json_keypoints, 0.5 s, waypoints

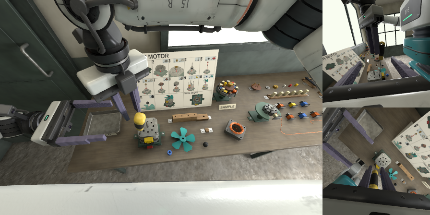R 342 87 1059, 0 0 -100, 67 -75 0, 31. L 331 174 1038, 8 -100 -5, -100 -8 0, 112. Base. Head -1 54. Camera 143 -1 1353, 59 -1 -81, -2 -100 0
{"right": {"points": [342.1, 86.2, 1179.2, 324.9, 105.7, 1059.3, 359.1, 67.4, 1059.2]}, "left": {"points": [321.0, 293.3, 1043.9, 265.0, 168.5, 1037.3, 396.4, 179.2, 1037.7]}, "base": [0.0, 0.0, 0.000], "head": [-0.017, 0.942]}

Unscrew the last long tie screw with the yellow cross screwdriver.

{"right": {"points": [330.5, 78.0, 1179.1, 307.9, 116.4, 1059.1, 362.6, 46.3, 1059.3]}, "left": {"points": [321.2, 293.2, 1043.9, 265.3, 168.4, 1037.3, 396.7, 179.1, 1037.7]}}
